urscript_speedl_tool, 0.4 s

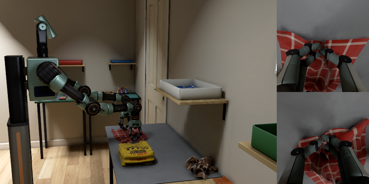R -20 634 1637, -1 100 5, -100 0 -9, 0, tips 0 -8 145, 12 4 146, -12 4 147. L -98 634 1868, 3 100 -5, 88 0 48, 0, tips 0 1 144, 12 -13 143, -12 -7 147. Base. Camera 1413, 0 18 98, 100 -1 0

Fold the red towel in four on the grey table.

speedl(in_tool([-0.009, -0.024, -0.111, 0.00, -0.05, -0.08]), a=5) # right
rq_move(255) # right
set_thumb([0.000, 0.000, 0.000]) # right
set_index([0.000, 0.000, 0.000]) # right
set_middle([0.000, 0.000, 0.000]) # right
speedl(in_tool([0.002, 0.009, -0.111, -0.01, -0.03, 0.07]), a=5) # left
rq_move(255) # left
set_thumb([0.000, -0.004, 0.000]) # left
set_index([0.000, 0.000, 0.000]) # left
set_middle([0.000, 0.004, -0.001]) # left
set_base([0.000, 0.000, 0.000])
